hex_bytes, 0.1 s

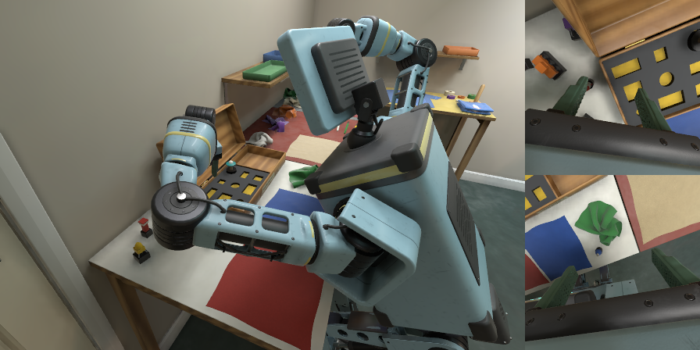R 244 263 920, 0 100 0, 54 0 84, 110. L -180 457 685, -11 98 17, 83 0 55, 71. Base. Camera 1374, 1 55 84, 100 -3 0

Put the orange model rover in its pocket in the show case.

8008008008008008000007D17408077CB7ED8DA5B6800800800
